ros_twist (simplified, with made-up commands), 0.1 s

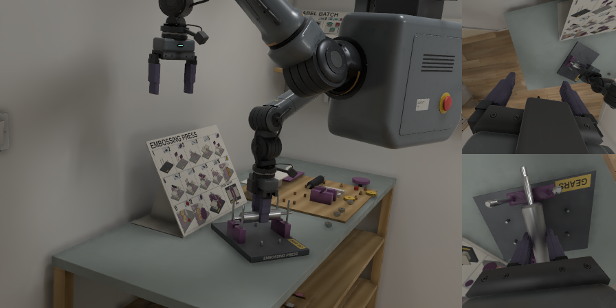R 372 18 930, 0 0 -100, -97 25 0, 31. L 431 315 1300, 0 0 -100, 0 -100 0, 94. Base. Camera -666 1095 1459, 72 -65 -23, -66 -75 8

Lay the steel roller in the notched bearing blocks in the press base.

right_twist: {linear: {x: 0.004, y: -0.002, z: -0.022}, angular: {x: 0.04, y: -0.01, z: -0.04}}
right_gripper: {position: 0.000}
left_twist: {linear: {x: 0.000, y: 0.000, z: 0.000}, angular: {x: 0.00, y: 0.00, z: 0.00}}
left_gripper: {position: 0.094}
cmd_vel: {linear: {x: 0.000, y: 0.000}, angular: {z: 0.00}}
